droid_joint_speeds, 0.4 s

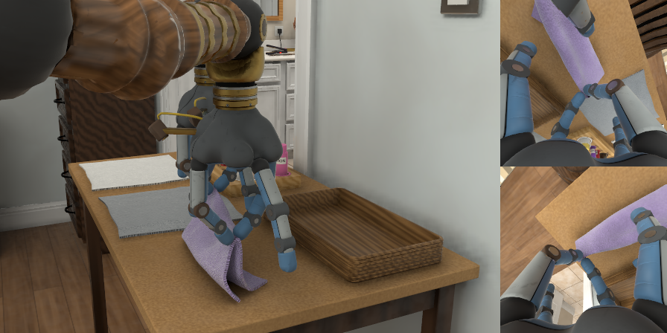R joints 84 55 -118 125 46 -91 39, 447 -298 105, 0 0 -100, 98 18 0, 1, tips 0 -15 176, 116 0 177, 0 6 173, -116 0 176. L joints 19 53 -98 103 52 -92 96, 491 -96 110, 0 0 -100, -98 -18 0, 2, tips 0 13 175, 116 0 177, 0 -9 174, -116 0 177. Torso joints 506. Base. Camera 162 -975 408, 40 88 -27, 91 -41 0

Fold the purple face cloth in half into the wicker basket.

[0.00, 0.00, 0.01, 0.00, 0.01, -0.01, 0.00, 1.00, 0.000, 0.000, 0.000, 0.000, 0.000, 0.000, 0.000, 0.000, 0.000, 0.000, 0.000, 0.000, 0.00, 0.00, 0.00, 0.01, 0.00, -0.01, 0.00, 1.00, 0.000, 0.000, 0.000, 0.000, 0.000, 0.000, 0.000, 0.000, 0.000, 0.000, 0.000, 0.000, 0.000, 0.000, 0.000, 0.000]
